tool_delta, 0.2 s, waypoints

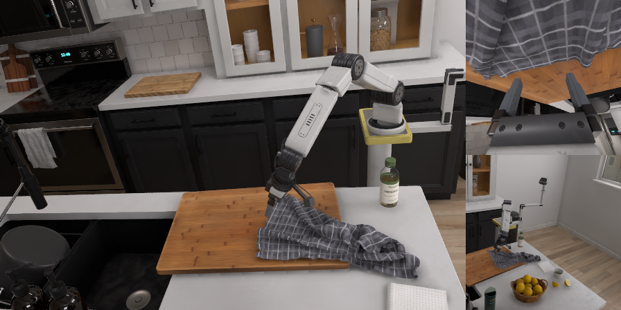R 12 736 948, -32 94 15, -53 -4 -85, 68. Camera 819, -8 49 87, 99 16 0

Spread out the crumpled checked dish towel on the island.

R507500532495495478500
